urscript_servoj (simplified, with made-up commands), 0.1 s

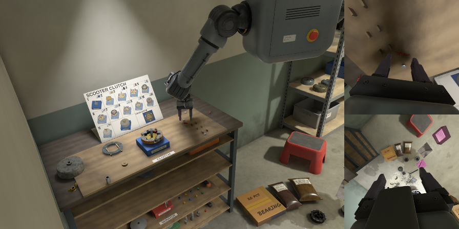R joints -46 124 18 98 -55 18 123, 453 -486 361, 0 0 -100, 0 -100 0, 94. L joints 6 34 -18 81 -71 -53 67, 379 340 54, 0 0 -100, 29 96 0, 54. Torso joints 649. Base. Camera -985 657 899, 85 -15 -50, -21 -98 -7
right: servoj([-0.7982, 2.1602, 0.3225, 1.7114, -0.9594, 0.3203, 2.1423])
right: rq_move(0)
left: servoj([0.1129, 0.5990, -0.3155, 1.4059, -1.2349, -0.9242, 1.1681])
left: rq_move(110)
set_torso([0.649])
set_base([0.000, 0.000, 0.0000])

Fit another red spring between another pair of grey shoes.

left: servoj([0.1128, 0.5978, -0.3211, 1.3966, -1.2179, -0.9212, 1.1538])
set_base([0.000, 0.000, -0.0003])
